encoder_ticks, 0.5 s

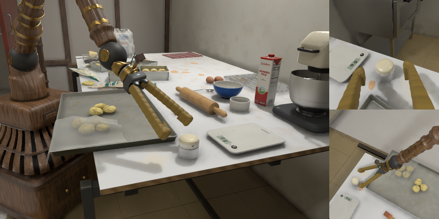R joints 18 38 105 -20 -19 -165, 1074 -297 84, 81 -14 -58, -17 -99 0, 105. Camera 1364 -984 418, -41 84 -35, 90 44 1
2248,2479,3245,1816,1835,166,105

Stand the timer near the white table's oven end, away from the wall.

2246,2531,3185,1809,1835,174,80
